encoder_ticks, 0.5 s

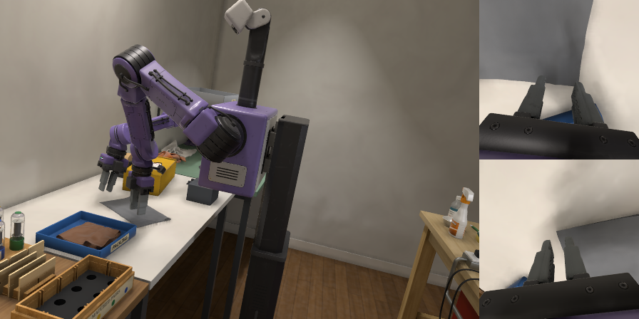R joints 86 29 77 92 -76 -75 -59, 532 -50 62, 12 17 -98, -57 -80 -21, 20. L joints 125 4 39 120 -60 -41 153, 355 48 53, 0 0 -100, -81 58 0, 42. Torso joints 765. Base. Camera -146 1205 554, 15 -96 -22, -97 -19 17
3021,2379,2927,3090,1185,1200,1374,20,3472,2096,2489,3411,1367,1582,3791,42,765,0,0,2048

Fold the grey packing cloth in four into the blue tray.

3053,2402,2901,3138,1203,1174,1516,27,3438,2148,2528,3396,1357,1505,3582,45,765,0,0,2048
